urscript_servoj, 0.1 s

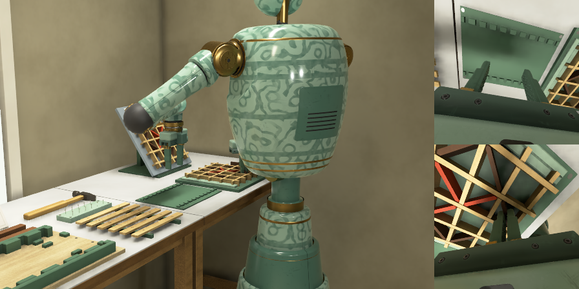R joints 22 12 -54 104 71 -132 123, 318 -46 37, 0 0 -100, -30 -95 0, 5. L joints 7 59 -31 135 89 -116 119, 272 286 113, 0 0 -100, 47 -88 0, 60. Torso joints 413. Base. Camera -1448 1177 569, 83 -52 -20, -53 -85 0
servoj([0.3827, 0.2029, -0.9423, 1.8163, 1.2337, -2.3079, 2.1549]) # right
rq_move(244) # right
servoj([0.1227, 1.0298, -0.5407, 2.3493, 1.5509, -2.0289, 2.0838]) # left
rq_move(115) # left
set_torso([0.413])
set_base([0.000, 0.000, 0.0000])

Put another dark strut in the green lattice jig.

servoj([0.3783, 0.2053, -0.9493, 1.7967, 1.1979, -2.2618, 2.1216]) # right
rq_move(255) # right
set_base([0.000, 0.000, 0.0003])
